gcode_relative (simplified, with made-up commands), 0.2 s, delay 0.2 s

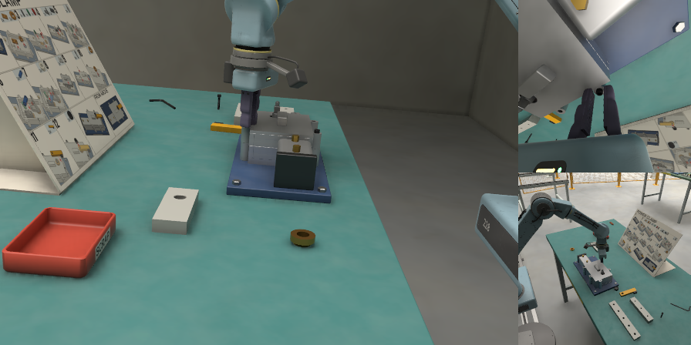R 612 -76 88, 0 0 -100, 36 93 0, 16. Base. Camera 571 902 317, 1 -95 -31, -100 -4 8

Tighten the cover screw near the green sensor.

G91 G1 X-2.7 Y-1.5 Z0.1 A0.1 B0.0 C24.9 S15.6
